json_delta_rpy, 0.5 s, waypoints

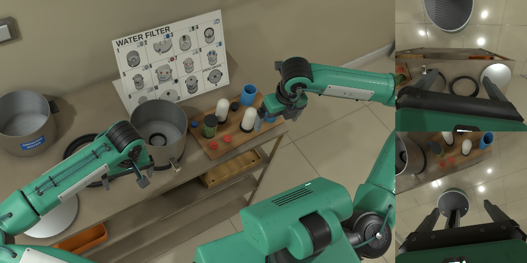R 452 -217 340, 0 0 -100, 0 -100 0, 110. L 448 225 257, 0 0 -100, 0 100 0, 110. Base. Camera -99 349 1374, 48 -27 -84, -36 -93 10

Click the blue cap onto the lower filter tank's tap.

{"right": {"position": {"x": 38.4, "y": 12.5, "z": -23.6}, "rotation": {"roll": 0.1, "pitch": 0.0, "yaw": 2.8}, "grip": 0.57}, "left": {"position": {"x": -0.7, "y": -1.1, "z": 0.6}}}
